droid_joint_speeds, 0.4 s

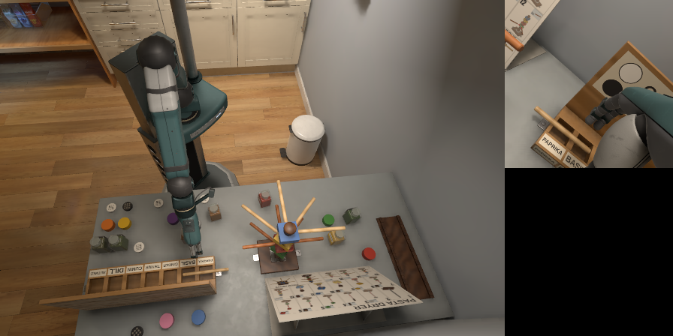R joints 42 24 119 2 4, 460 -339 181, 0 5 -100, 70 -71 -4, 73, tips 15 5 124, 21 91 125, 5 94 125. Torso joints 696. Base. Camera 747 -451 1115, -30 42 -86, 78 62 3

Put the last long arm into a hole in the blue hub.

[0.01, 0.51, -0.39, -0.29, -0.12, 0.62, 0.000, 0.038, 0.000, 0.000, -0.041, 0.000, 0.000, -0.040, 0.000, 0.000, 0.000, 0.000, 0.000]
